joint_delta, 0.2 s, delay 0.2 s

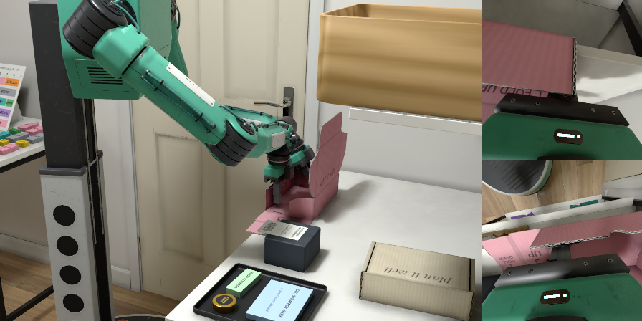R joints 49 -3 -91 69 50 -78 97, 468 138 29, 0 0 -100, 33 94 0, 0. L joints 5 28 -19 91 29 -53 -3, 582 299 24, 52 -18 -84, 34 94 1, 9. Torso joints 830. Base. Camera 546 -1505 749, -11 93 -34, 99 12 1

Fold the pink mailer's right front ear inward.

R501516499520484496509500 L495496498487497523494491 B500500500
